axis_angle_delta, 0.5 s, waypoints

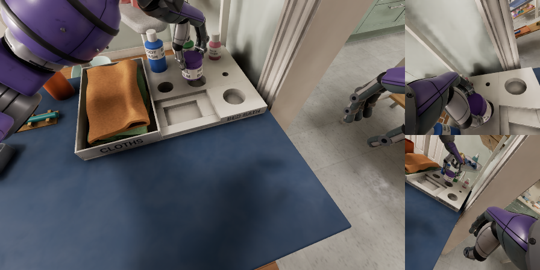R 405 -228 122, 0 0 -100, 94 35 0, 34, tips 15 22 124, 21 71 126, 4 71 125, -12 72 122. L 586 91 103, 0 -1 -100, -87 49 0, 44, tips 16 -15 124, 24 -74 125, 6 -73 125, -10 -43 55. Base. Head 8 56. Camera 198 10 355, 55 8 -83, 14 -99 0

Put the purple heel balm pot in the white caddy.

right position: 0.0 0.0 0.0; thumb: 0.0 -0.1 0.0; index: 0.0 0.0 0.0; middle: 0.0 0.0 0.0; ring: 0.0 0.0 0.0
left position: 0.8 -0.8 -2.0; rotation: -0.44 -0.89 0.13 0.4; gripper: 3.0; thumb: 0.0 -2.3 -0.4; index: -0.1 1.2 -0.2; middle: 0.0 1.1 -0.3; ring: 0.0 0.0 0.0
base: 0.0 0.0 0.0
head: 0.0 -0.1
